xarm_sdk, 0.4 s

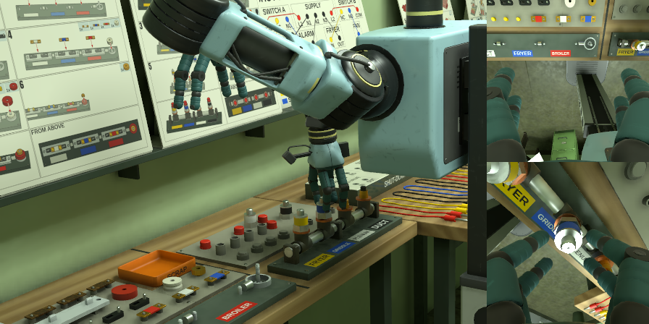R 346 -157 105, -5 -6 -100, 77 -64 0, 39, tips 18 -28 131, 19 28 131, -19 27 131, -19 -27 131. L 359 202 388, 0 0 -100, 0 -100 0, 112, tips 19 66 131, 19 -66 131, -19 -66 131, -19 66 131. Base. Camera -544 1279 597, 60 -77 -23, -79 -60 -5
right.set_servo_cartesian([346.5, -157.0, 104.9, 179.9, 4.6, 50.3])
right.set_gripper_position(298)
right.move_thumb(18.4, -27.8, 130.8)
right.move_index(18.6, 27.6, 131.1)
right.move_middle(-18.6, 27.1, 130.6)
right.move_ring(-18.6, -26.9, 131.0)
left.set_servo_cartesian([358.9, 202.3, 388.2, 180.0, 0.1, 0.1])
left.set_gripper_position(850)
left.move_thumb(18.6, 66.1, 131.0)
left.move_index(18.6, -66.1, 131.1)
left.move_middle(-18.6, -66.1, 131.1)
left.move_ring(-18.6, 66.1, 131.0)
base.move(0.0, 0.0, 0.0)

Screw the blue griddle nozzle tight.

right.set_servo_cartesian([363.0, -161.1, 105.2, 180.0, 4.6, 109.2])
right.move_index(18.6, 27.7, 130.4)
right.move_middle(-18.6, 27.5, 130.6)
right.move_ring(-18.6, -27.7, 130.9)
left.set_servo_cartesian([358.9, 202.3, 388.3, 180.0, 0.1, 0.1])
